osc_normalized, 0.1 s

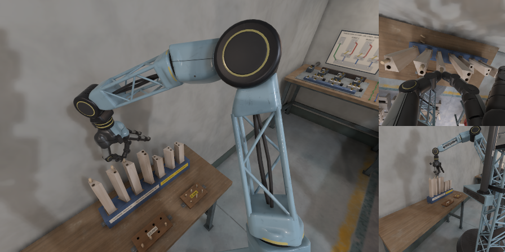R 539 413 347, 5 -6 -100, 71 -70 8, 0, tips 0 -12 176, 30 125 157, 0 9 178, -30 125 157. Base. Camera 25 193 908, 76 -10 -64, -13 -99 0

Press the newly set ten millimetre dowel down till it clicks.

[0.003, 0.003, -0.031, 0.000, 0.000, 0.000, 1.00, 0.000, -0.010, 0.006, 0.000, -0.016, 0.013, 0.000, 0.023, 0.010, 0.000, -0.017, 0.013, 0.000, 0.000, 0.000]
